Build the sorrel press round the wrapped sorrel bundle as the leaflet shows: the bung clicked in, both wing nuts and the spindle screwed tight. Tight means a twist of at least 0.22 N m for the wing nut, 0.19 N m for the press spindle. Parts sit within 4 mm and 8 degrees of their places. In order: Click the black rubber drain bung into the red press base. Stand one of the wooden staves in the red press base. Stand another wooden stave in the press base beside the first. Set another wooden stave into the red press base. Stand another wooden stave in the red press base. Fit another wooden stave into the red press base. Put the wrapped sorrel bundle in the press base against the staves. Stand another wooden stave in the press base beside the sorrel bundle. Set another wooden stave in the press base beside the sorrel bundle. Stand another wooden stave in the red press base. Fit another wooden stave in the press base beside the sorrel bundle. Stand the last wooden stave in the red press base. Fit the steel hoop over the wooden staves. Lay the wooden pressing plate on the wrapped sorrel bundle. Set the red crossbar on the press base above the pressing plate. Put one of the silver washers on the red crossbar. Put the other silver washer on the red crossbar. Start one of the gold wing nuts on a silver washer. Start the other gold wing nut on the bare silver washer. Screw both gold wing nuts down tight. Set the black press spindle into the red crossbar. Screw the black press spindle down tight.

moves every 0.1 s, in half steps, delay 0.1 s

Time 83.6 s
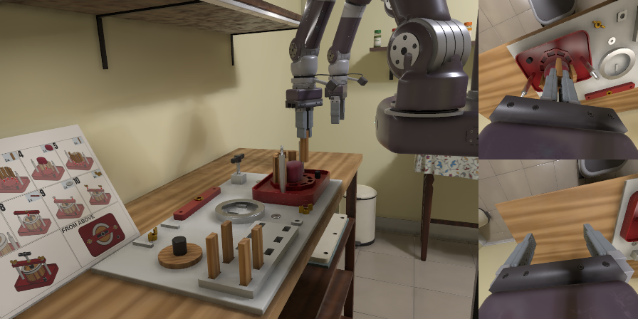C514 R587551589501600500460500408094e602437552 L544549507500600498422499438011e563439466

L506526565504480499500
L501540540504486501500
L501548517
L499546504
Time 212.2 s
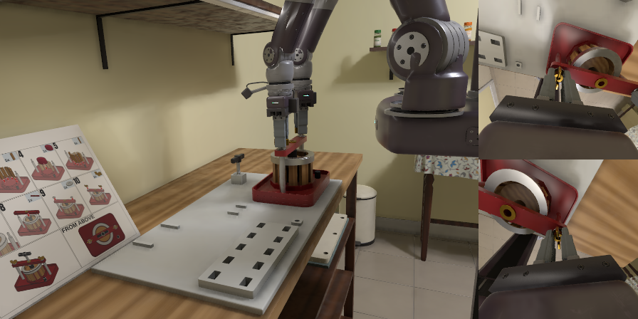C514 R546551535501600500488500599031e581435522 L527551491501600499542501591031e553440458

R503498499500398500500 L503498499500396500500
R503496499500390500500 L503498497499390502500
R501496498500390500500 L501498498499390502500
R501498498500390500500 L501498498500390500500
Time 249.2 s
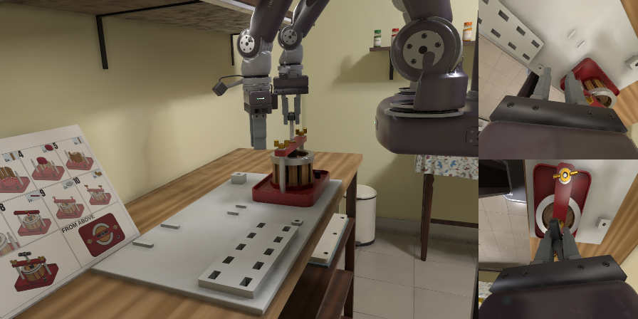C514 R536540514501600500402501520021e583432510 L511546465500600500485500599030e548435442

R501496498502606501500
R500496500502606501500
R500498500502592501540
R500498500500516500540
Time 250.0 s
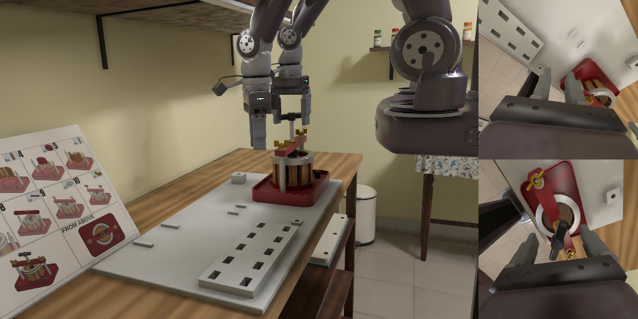C514 R536540514501600500414501550092e583432510 L510546465500600500485500599030e548435442

R503498499500390500500
R503498499500390500500
R502500501498390499500
R502500501498390499500
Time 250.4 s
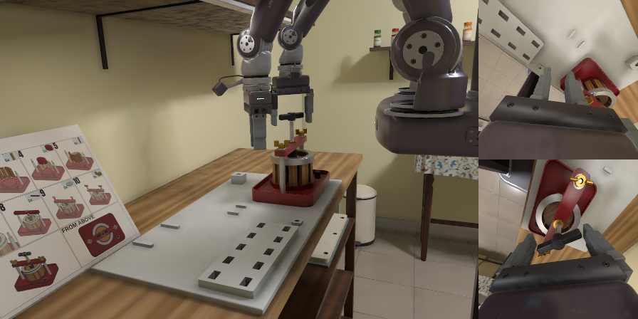C514 R536540514501600501409501459092e583432510 L511546465500600500485500599030e548435442

R502498501500390500500
R503498499500390500500
R503498499500392500500
R503498499500392500500
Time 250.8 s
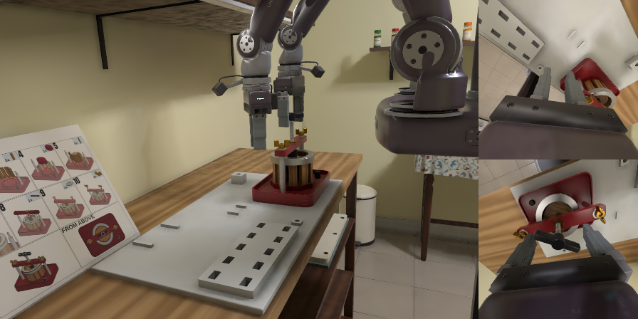C514 R536540514501600501460501409092e583432510 L511546465500600500485500599030e548435442

R502498501498390499460
R502498501498390499460
R502500501500406500460
R503500499502484501460
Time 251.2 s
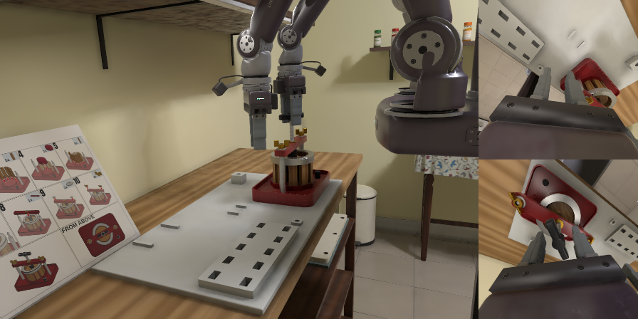C514 R536540514501600500539500408051e583432510 L511546465500600500485500599030e548435442

R503498499502566501462
R500498500500604500500
R500498500500612500500
R500496500502612501500
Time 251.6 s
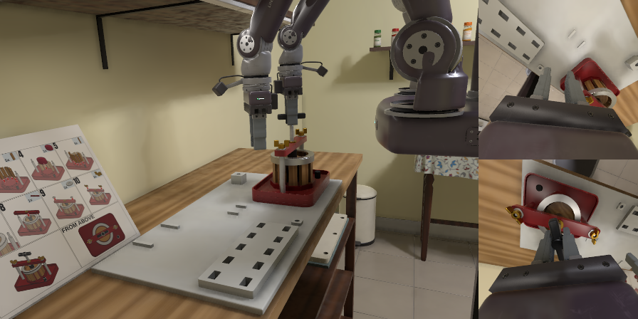C514 R536540514502600500494501400021e583432510 L511546465500600500485500599030e548435442

R500496500502610501500
R500496500502608501500
R502496501502610501500
R502496501502610501500
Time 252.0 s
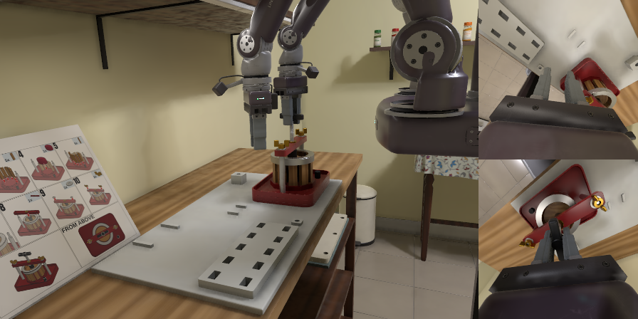C514 R536540514501600500422501438021e582432510 L511546465500600500485500599030e548435442

R502496501503610499500
R502496501503610499500
R500496500503610499500
R500494500503610499500
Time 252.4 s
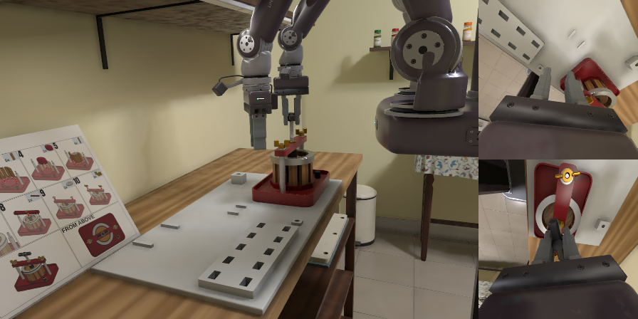C514 R536540514501600500401501517021e583432510 L511546465500600500485500599030e548435442

R500494500503610499500
R500494500502610501500
R500494500502602501500
R500494500500564500500
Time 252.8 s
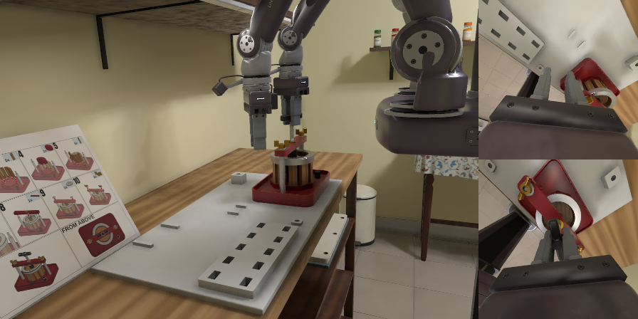C514 R536540514502600500453500589021e582432510 L511546465500600500485500599030e548435442

hold
hold
hold
R500494500500454500540
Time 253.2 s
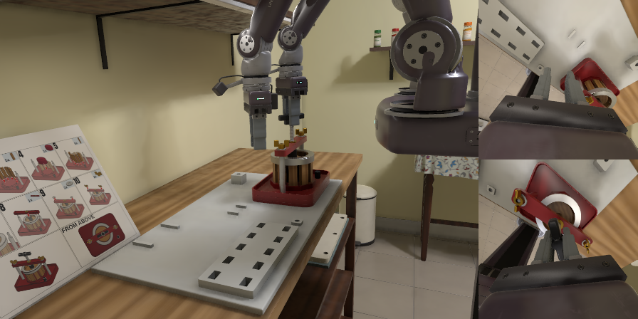C514 R536540514502600500462500593021e582432510 L511546465500600500485500599030e548435442

R500494500500406500540
R503496499500390500540
R504498499500390500530
R504500499498390499500
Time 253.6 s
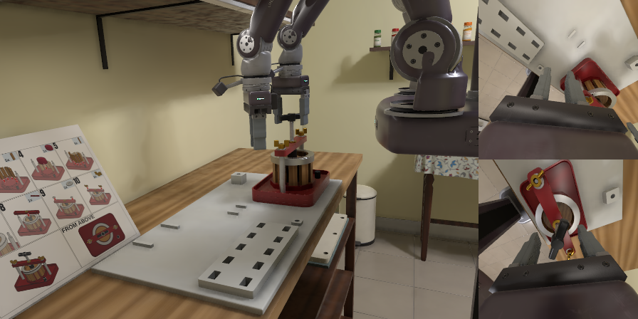C514 R536540514501600501409501541091e583432510 L511546465500600500485500599030e548435442

R503500499498390499500
R503498499500390500500
R503498499500390500500
R502498501498390499500
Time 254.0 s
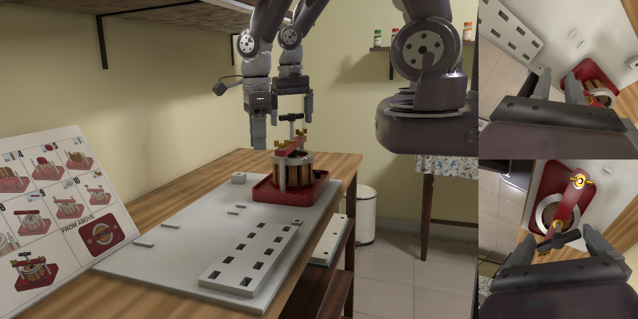C514 R536540514501600501405501469092e583432510 L511546465500600500485500599030e548435442

R502498501498390499500
R503498499500390500500
R503500499500390500500
R503500499500392500500
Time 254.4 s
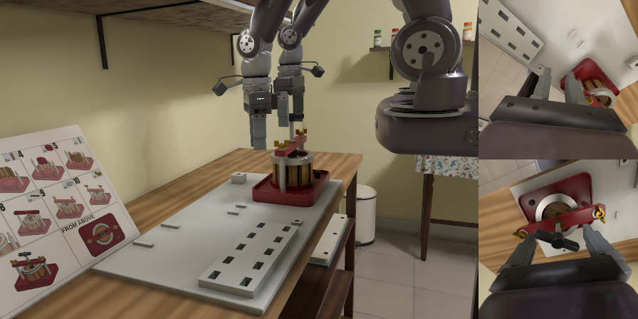C514 R536540514501600501469501405092e583432510 L511546465500600500485500599030e548435442

R502498501500392500460
R502498501500390500460
R502498501500404500460
R503498499500484500460
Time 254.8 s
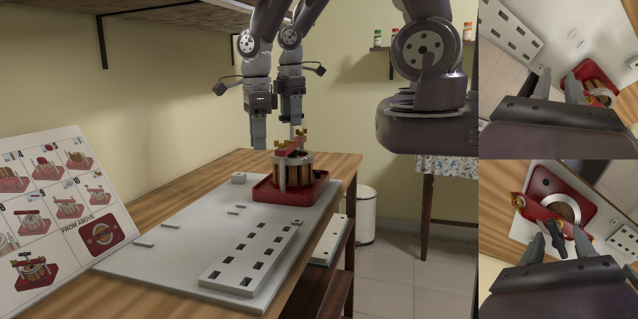C514 R536540514501600501539500408046e583432510 L511546465500600500485500599030e548435442

R503498499500566500460
R502498501500604500479
R502498501500612500500
R502498501502610501500
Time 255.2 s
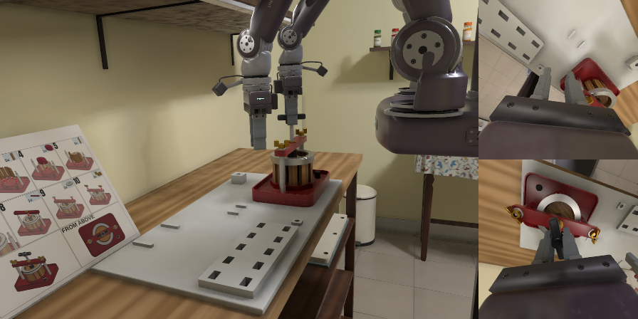C514 R536540514501600500494500400021e583432510 L511546465500600500485500599030e548435442

R503498499502610501500
R503498499502610501500
R503496499503610499500
R503496499503610499500
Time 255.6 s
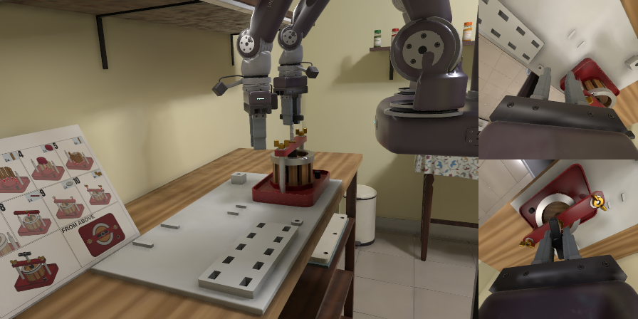C514 R536540514501600500422501438021e583432510 L511546465500600500485500599030e548435442

R503496499502610501500
R503496499502610501500
R501496498503610499500
R501496498503610499500
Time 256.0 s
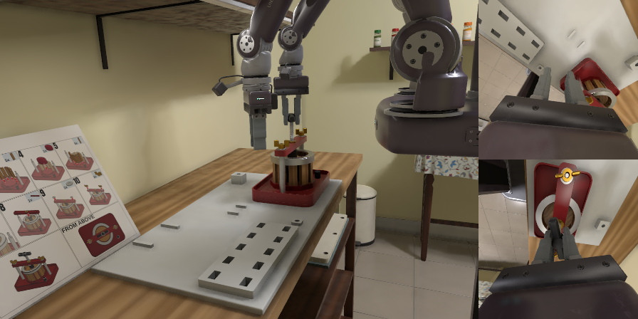C514 R536540514501600500404501527021e583432510 L511546465500600500485500599030e548435442

R501496498502610501500
R501496498500610500500
R501494498500594500540
R500494500500516500540
